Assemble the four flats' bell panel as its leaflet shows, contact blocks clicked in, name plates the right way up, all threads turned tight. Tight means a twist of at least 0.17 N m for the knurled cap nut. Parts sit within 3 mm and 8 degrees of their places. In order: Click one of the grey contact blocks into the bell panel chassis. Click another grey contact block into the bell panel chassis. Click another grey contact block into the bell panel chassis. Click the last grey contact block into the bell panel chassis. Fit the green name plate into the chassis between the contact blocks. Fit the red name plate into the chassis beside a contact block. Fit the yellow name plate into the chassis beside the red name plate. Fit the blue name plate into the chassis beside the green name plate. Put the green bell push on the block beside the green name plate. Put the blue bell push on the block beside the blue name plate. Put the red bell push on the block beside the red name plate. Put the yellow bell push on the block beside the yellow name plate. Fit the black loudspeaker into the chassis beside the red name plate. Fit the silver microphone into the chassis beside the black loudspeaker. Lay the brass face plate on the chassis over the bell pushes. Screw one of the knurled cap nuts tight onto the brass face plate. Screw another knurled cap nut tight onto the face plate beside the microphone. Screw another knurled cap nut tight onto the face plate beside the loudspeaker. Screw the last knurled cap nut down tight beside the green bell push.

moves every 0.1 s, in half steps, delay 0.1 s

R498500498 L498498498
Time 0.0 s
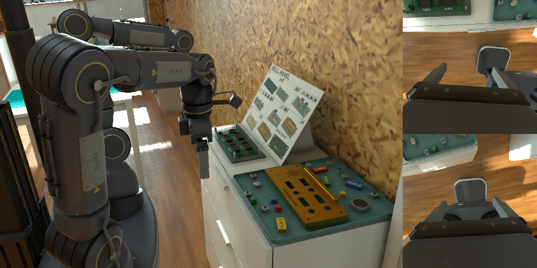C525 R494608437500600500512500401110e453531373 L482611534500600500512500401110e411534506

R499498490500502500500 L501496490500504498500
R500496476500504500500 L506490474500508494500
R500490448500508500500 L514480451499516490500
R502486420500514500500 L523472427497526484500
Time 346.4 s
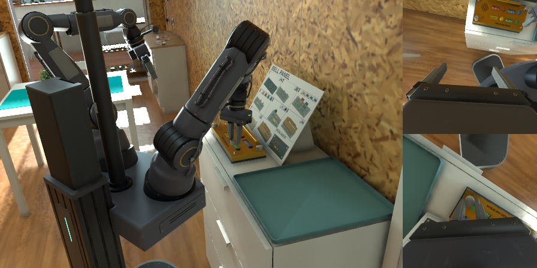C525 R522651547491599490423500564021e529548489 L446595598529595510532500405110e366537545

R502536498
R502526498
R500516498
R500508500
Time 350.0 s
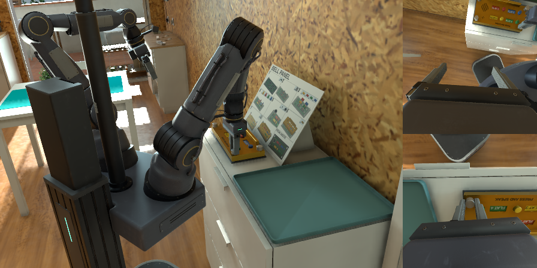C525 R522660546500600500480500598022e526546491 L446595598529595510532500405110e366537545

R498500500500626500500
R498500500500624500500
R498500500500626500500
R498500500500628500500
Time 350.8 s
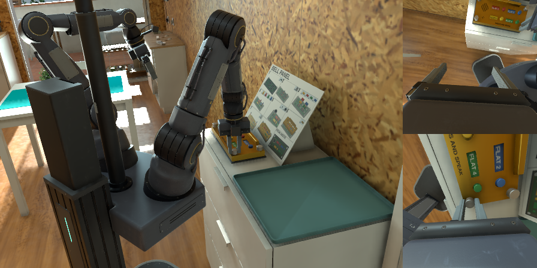C525 R522660546500600500600500499022e515541497 L446595598529595510532500405110e366537545

R500500500500628500500e462490525
R500500500500626500500
R500500500500624500500
R500500500500624500500
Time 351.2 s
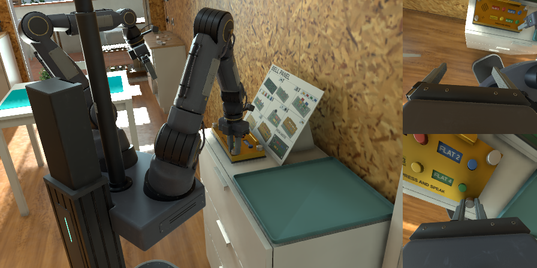C525 R522660546500600500562500421022e507539501 L446595598529595510532500405110e366537545

R500500500500628500500
R500500500500626500500
R500500500500626500500
R500500498500624500500
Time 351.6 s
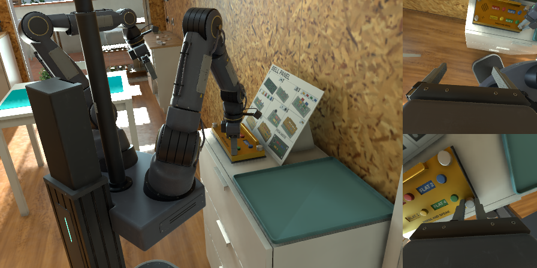C525 R522660546500600500476500403022e500538506 L446595598529595510532500405110e366537545

R500500498500624500500
R500500498500624500500
R500500498498624500500
R500500498498624500500
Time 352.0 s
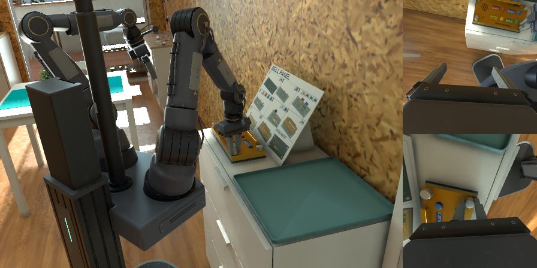C525 R522660546500600500410500457022e491538512 L446595598529595510532500405110e366537545

R500500498500626500500
R498500498500626498500
R498500498500618498510
R498500498500576500509
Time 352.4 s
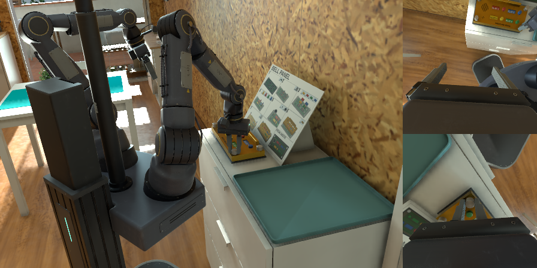C525 R522660546500600500410500543022e481541519 L446595598529595510532500405110e366537545

R498500498500532500500
hold
hold
hold
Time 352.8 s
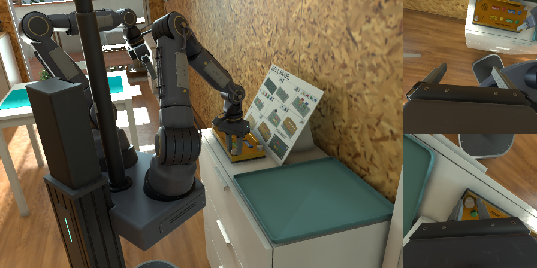C525 R522660546500600500422500563031e476542523 L446595598529595510532500405110e366537545

hold
hold
R500498498
hold
R502498496
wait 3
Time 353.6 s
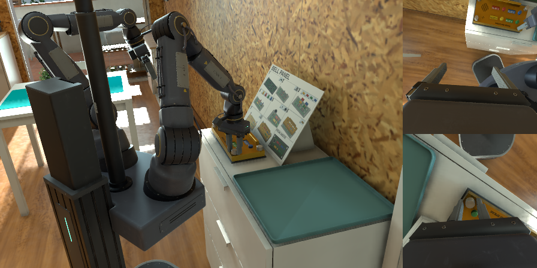C525 R522660546500600500422500563031e476542522 L446595598529595510532500405110e366537545

R498500498500450500500
R498500498500400500500
R500498498500378500500
R500498498500374500500
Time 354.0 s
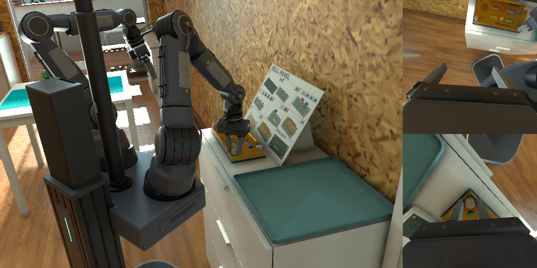C525 R522660546500600500406500534031e480541520 L446595598529595509532500405110e366537545

R500498498500376500500
R500500498500376500500
R500500498500372500500
R500498498500372500500
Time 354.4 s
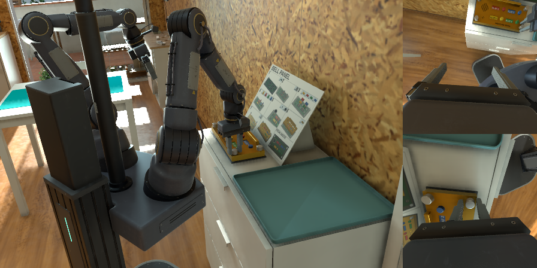C525 R522660546500600500414500449031e490538513 L446595598529595509532500405110e366537545

R500498498500374500500
R498498498500376500500
R498500498500376500500
R500498500500376500500
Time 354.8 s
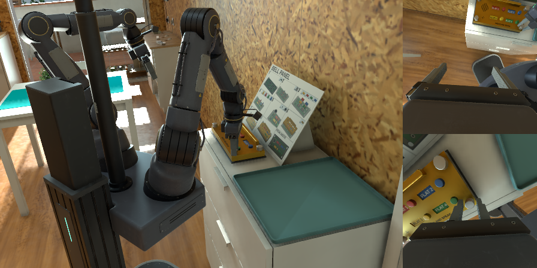C525 R522660546500600500487500401031e499538507 L446595598529595509532500405110e366537545

R500498498498372500500
R500498498500372500500
R498500498500374502500
R498500498500378500500
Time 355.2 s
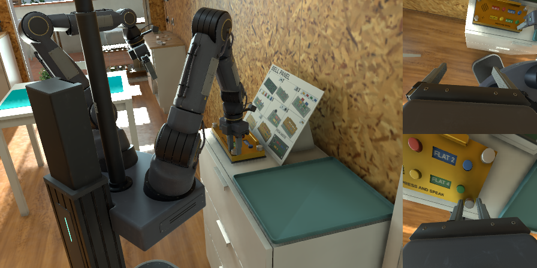C525 R522660546500600500570500429031e507539501 L446595598529595509532500405110e366537545

R500500500500376500500
R498498498500376500500
R500498498500374500500
R498498498500372500500
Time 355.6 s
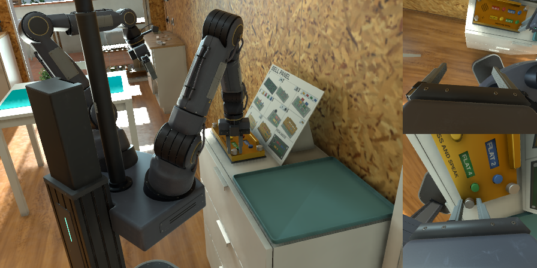C525 R522660546500600500600500508031e514540498 L446595598529595509532500405110e366537545

R498500498500376500500
R498500498500376500500
R500500498500374500500
R500498498500374500500
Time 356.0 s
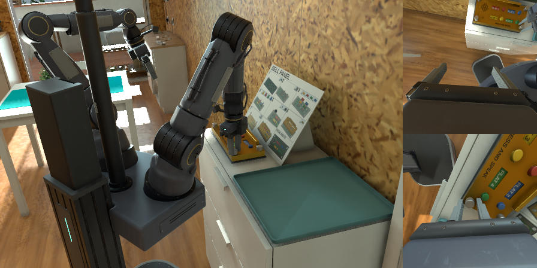C525 R522660546500600500556500583031e520543494 L446595598529595510532500405110e366537545

R498498500500374500500
R498500498500374500500
R498500498500376500500
R500500498500374500500
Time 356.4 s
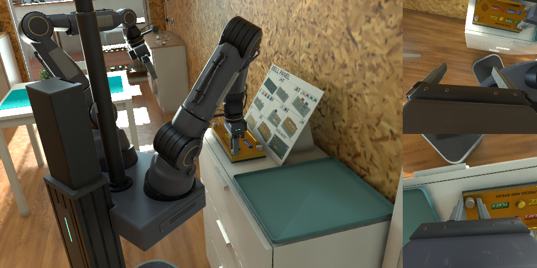C525 R522660546500600500471500596031e525546491 L446595598529595510532500405110e366537545

R500498500500372500500
R500498498500380500469
R498498498500424500500
R498500498
